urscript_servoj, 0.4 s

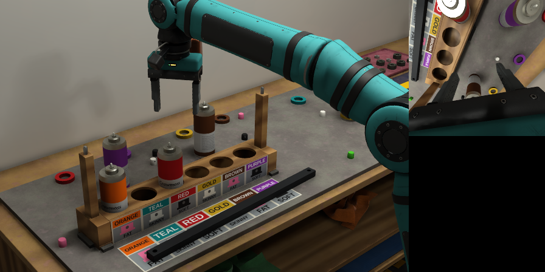R joints 10 13 70 0 96 59, 774 -118 188, 0 1 -100, 93 37 0, 76. Base. Camera 29 897 738, 49 -75 -44, -84 -55 -1
servoj([0.1661, 0.2301, 1.2264, 0.0053, 1.6828, 1.0216])
rq_move(78)
set_base([0.000, 0.000, 0.0000])

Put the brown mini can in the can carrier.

servoj([0.3083, 0.2950, 1.1444, 0.0050, 1.7002, 0.5738])
